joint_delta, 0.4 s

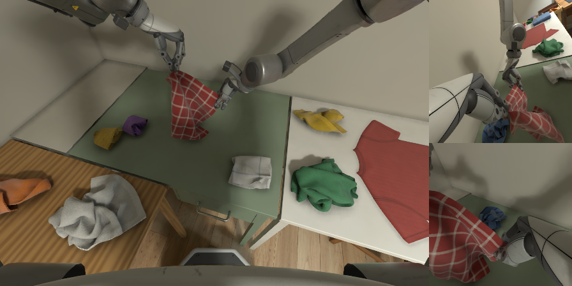R joints 111 37 -141 93 -34 -2 -138, 659 -10 924, -16 53 -83, 98 -3 -21, 0, tips 18 49 133, 27 56 136, 8 52 135, -11 51 131. L joints 118 54 -137 88 -2 35 103, 674 127 1068, 0 0 -100, -33 94 0, 0, tips 17 -45 135, 26 -54 136, 5 -51 135, -11 -51 132. Torso joints 704. Base. Head 0 53. Camera 131 0 1394, 59 0 -80, 0 -100 0

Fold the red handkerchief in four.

R618477469503474674559501t504535480i492474487m498490494r500500501 L455530554453444594459500t506460478i492524488m500512493r500500500 B500500500 E500500
